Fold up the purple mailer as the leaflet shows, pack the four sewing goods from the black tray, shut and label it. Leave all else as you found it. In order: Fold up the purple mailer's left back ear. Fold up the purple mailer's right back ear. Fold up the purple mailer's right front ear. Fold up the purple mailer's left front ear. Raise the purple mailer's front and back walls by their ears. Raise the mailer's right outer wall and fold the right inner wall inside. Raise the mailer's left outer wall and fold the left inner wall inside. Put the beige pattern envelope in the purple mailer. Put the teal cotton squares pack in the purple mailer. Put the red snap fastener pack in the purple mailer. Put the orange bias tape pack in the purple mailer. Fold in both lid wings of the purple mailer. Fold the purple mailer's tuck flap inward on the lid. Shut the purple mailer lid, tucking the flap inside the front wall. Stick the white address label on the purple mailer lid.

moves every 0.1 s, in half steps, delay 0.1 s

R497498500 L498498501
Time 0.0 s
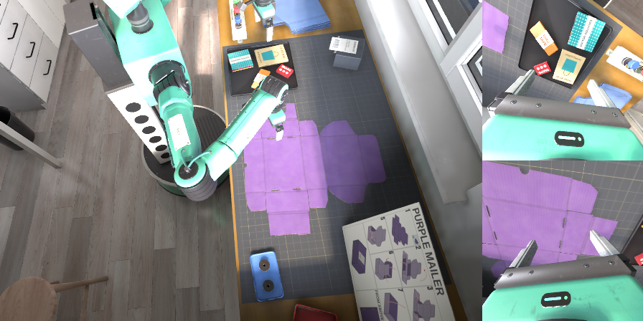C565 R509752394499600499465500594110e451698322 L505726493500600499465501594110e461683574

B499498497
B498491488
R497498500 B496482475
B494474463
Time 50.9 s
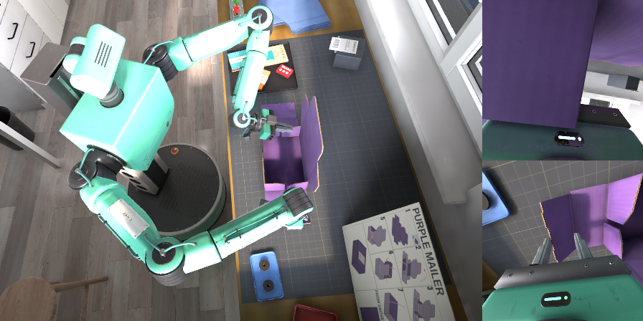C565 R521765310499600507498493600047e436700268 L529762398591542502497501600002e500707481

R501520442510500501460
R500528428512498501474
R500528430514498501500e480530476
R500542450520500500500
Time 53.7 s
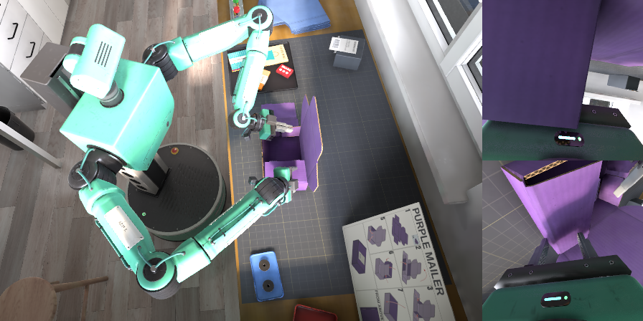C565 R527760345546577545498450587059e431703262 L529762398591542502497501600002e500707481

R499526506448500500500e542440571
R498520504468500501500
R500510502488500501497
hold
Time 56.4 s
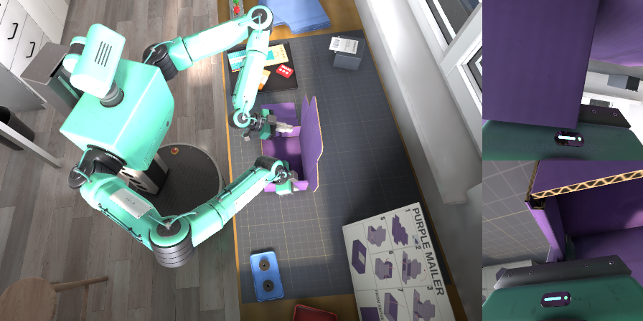C565 R529772340547588501498500600009e441689278 L529762398591542502497501600002e500707481

R500540498
R500550498502500502510
R500550498
hold
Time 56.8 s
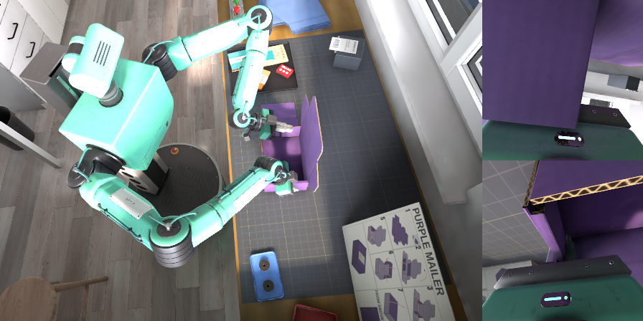C565 R529773340547588501498500600009e442691278 L529762398591542502497501600002e500707481

hold
R500528498 L500506498500502496510
R502506498500500498492e500498502
R502488498 L500506496500500500500
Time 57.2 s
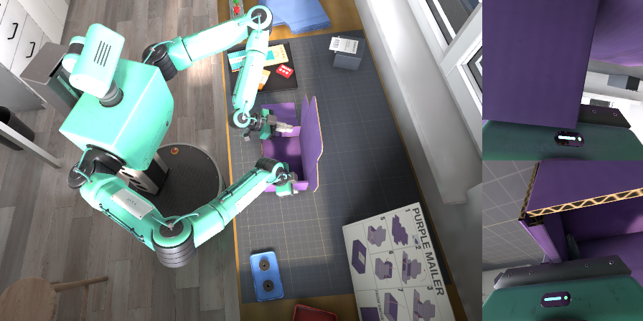C565 R528776341545589502498499600019e442692279 L529762398591542502497501600002e500707481

R504486500 L499500490499500512500
R500490498502500496489 L497492484500500524500e498482500
L493474489500500524500e495472506
R496496500 L486462499498500524503e490472519
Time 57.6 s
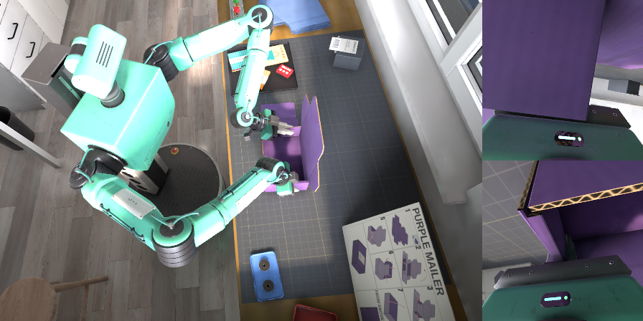C565 R529775340546589502498499600009e441690279 L529763396585552501498501600012e500706481

L480454522499500534500e478468544
L477452542500500546509
R498500500 L477464566498500552500
L481484586499500556509
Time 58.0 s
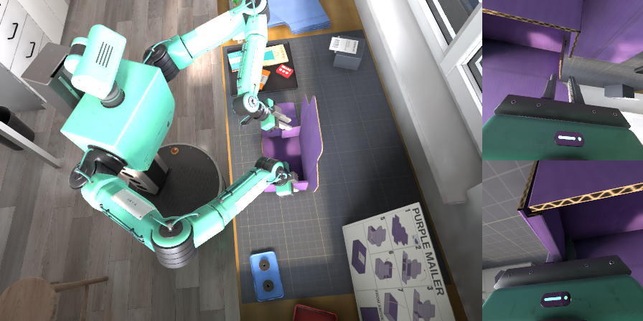C565 R529774340546589502498499600009e441690278 L526754400569572501498501600024e495699490

L482506598497500558500
R500500500 L482524598495502559508
L480542592493502557500e448532579
R498502498 L479554584490502553505
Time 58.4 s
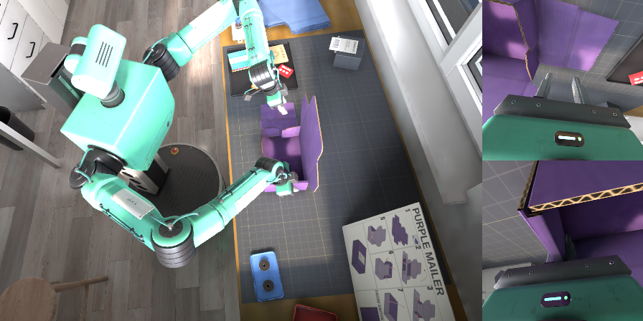C565 R529775340546589502498499600009e441690278 L522754419534594498498503600041e484703511

L481560566492502543500
L484562547495502531500
L490552525497500516500
L495536508500500506500
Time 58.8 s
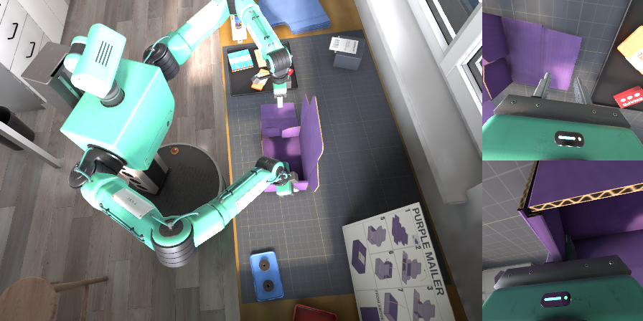C565 R529775340546589502498499600009e441690278 L518767434502600491498509600046e476710522

L498518500
hold
hold
hold
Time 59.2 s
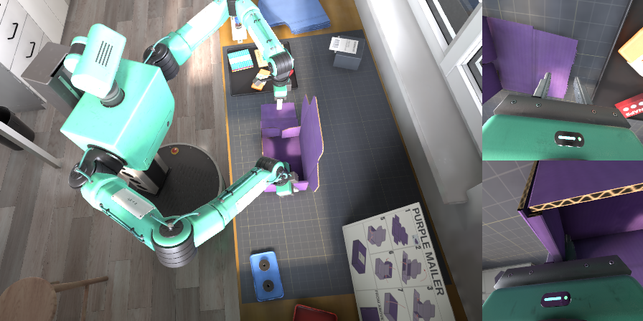C565 R529775340546589502498499600009e441690278 L518772435500600491498509600046e475712522

hold
hold
L498498498
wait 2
L496510496
L493520493
L493524493
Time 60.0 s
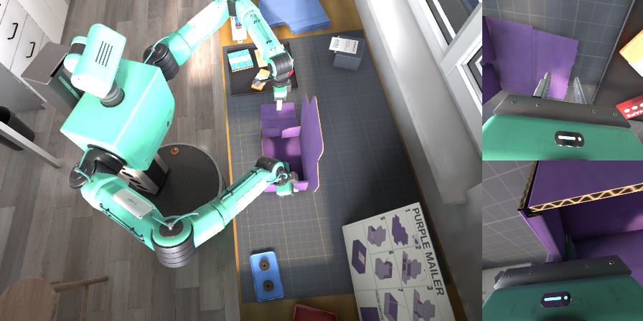C565 R529775340546589502498499600009e442690279 L518773435500600491498509600046e476712522

L495518492498500498500
L497508486
L499500482
L499496482
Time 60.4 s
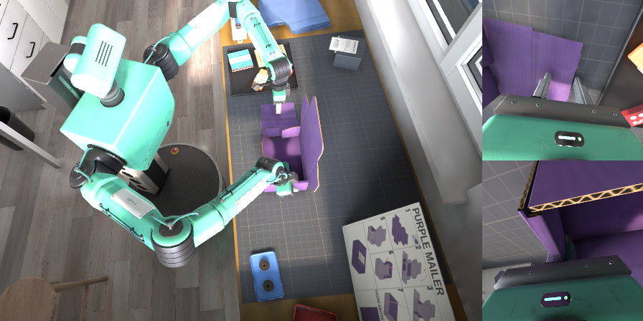C565 R529775340546589502498499600009e442690278 L517777433500600491498509600046e476713521

L499486486
L499466486e507482489
L499448482
R499500506 L500438472
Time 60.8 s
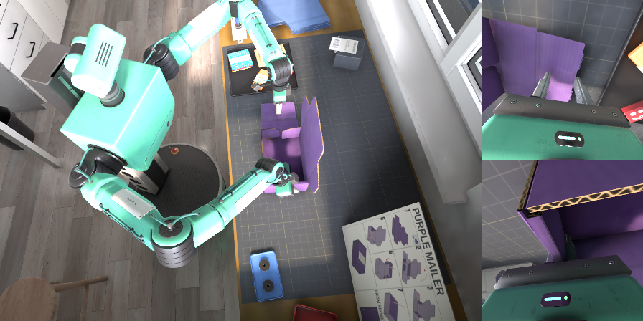C565 R529775339546589501498500600009e441690278 L517772431500600491498509600048e478711520

L499440464
L500460472
hold
hold
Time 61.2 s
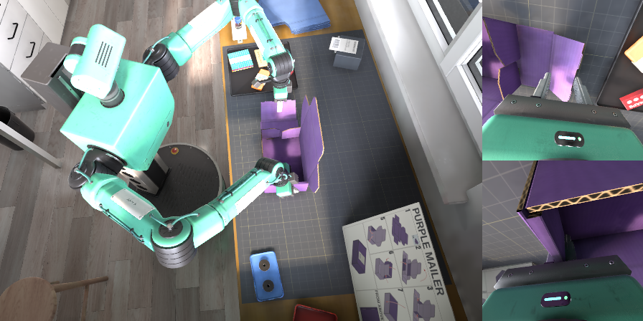C565 R529775339546589501498500600009e441690278 L518763426500600491498509600047e480707516

hold
R497500506502498500500 L496508528494500500476
L497518560490500499460
R496500504 L497522581488500499460
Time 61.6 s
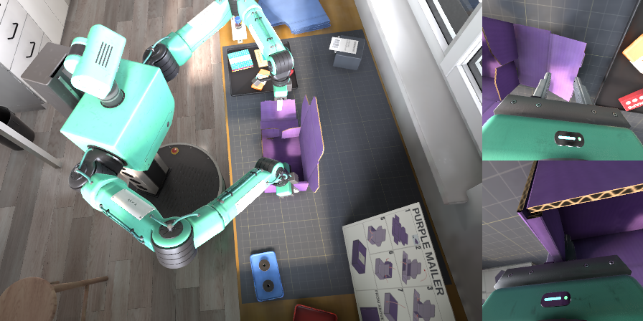C565 R529775340546589502497499600009e441690278 L517764430500599489498511599046e479708518

L496524575488500499460
L496542548482500499500
L497556518476500500500
L499540484472500500468
